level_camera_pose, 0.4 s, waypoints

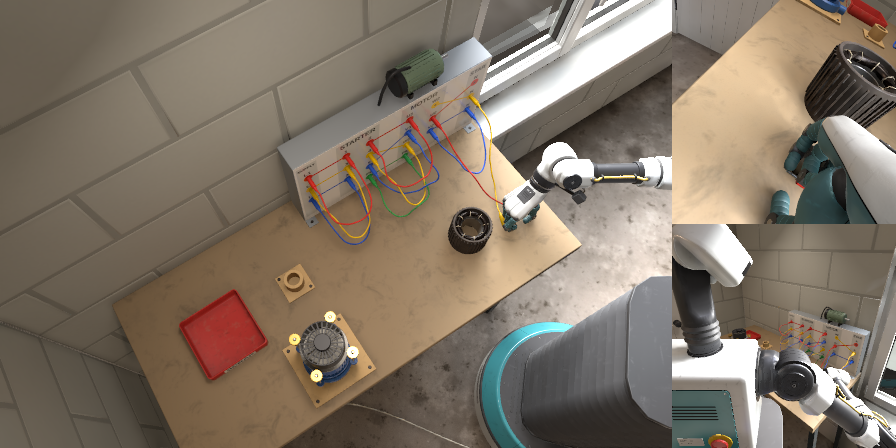R 436 1421 586, 10 98 -18, -88 0 -47, 11, tips 17 28 106, 18 66 108, 6 43 74, -10 40 66, -21 39 60. Base. Camera 1418, -4 92 39, 100 5 0
R609855397510598482412500453011t500500500i500500500m500500500r500500500l500500500 B500500500

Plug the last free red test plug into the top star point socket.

R613854399513597481416501445011
